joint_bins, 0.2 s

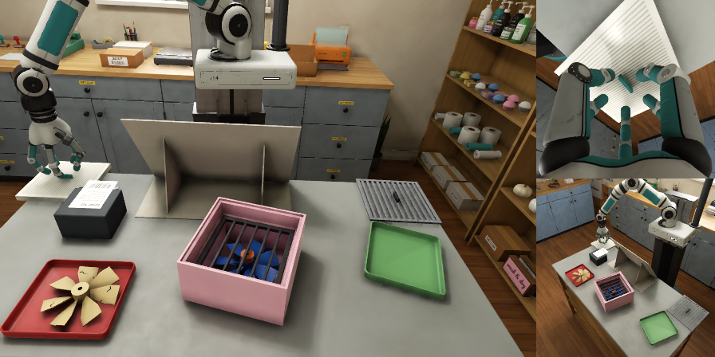R joints 61 49 94 0 37 36, 334 -496 59, 0 0 -100, -14 -99 0, 60, tips 0 -38 147, 36 -12 146, 22 31 146, -22 30 147, -36 -12 146. Torso joints 804. Base. Camera 1216 -32 599, -82 13 -56, 13 99 5

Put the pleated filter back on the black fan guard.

128 132 127 128 125 128 83 128 132 128 125 129 128 126 125 128 131 125 128 131 130 128 128 128 128 128
